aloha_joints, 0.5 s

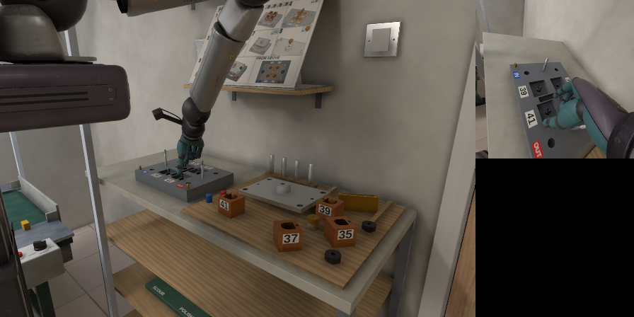R joints 12 81 40 106 -3 -12 -56, 399 285 74, -20 15 -97, 55 83 2, 36, tips 15 14 127, 16 83 128, 5 48 97, -10 40 65, -22 39 60. Torso joints 873. Base. Camera -9 -557 380, 58 76 -29, 80 -60 -1
[0.207, 1.421, 0.691, 1.850, -0.053, -0.211, -0.978, 0.38, 0.015, 0.014, 0.127, 0.016, 0.083, 0.128, 0.005, 0.048, 0.097, -0.010, 0.040, 0.065, -0.022, 0.039, 0.060, 0.873, 0.000, 0.000, 0.000]

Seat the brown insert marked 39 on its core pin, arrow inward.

[0.206, 1.421, 0.691, 1.850, -0.052, -0.211, -0.978, 1.00, 0.015, -0.012, 0.123, 0.024, 0.106, 0.124, 0.006, 0.106, 0.125, -0.010, 0.040, 0.066, -0.021, 0.039, 0.060, 0.873, 0.000, 0.000, 0.000]
